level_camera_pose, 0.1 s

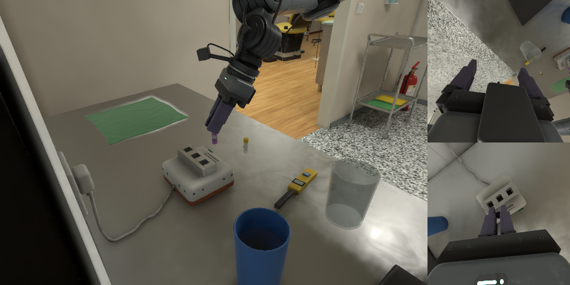R -14 279 547, -49 87 -11, -21 0 98, 13. L 454 106 292, -8 99 15, -96 -12 27, 94. Base. Camera 441, -2 51 86, 100 5 0
R496570387451587489479500598013 L613527323492599515404488527094 B500500500

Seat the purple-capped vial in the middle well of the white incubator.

R494571387451586489479500598010
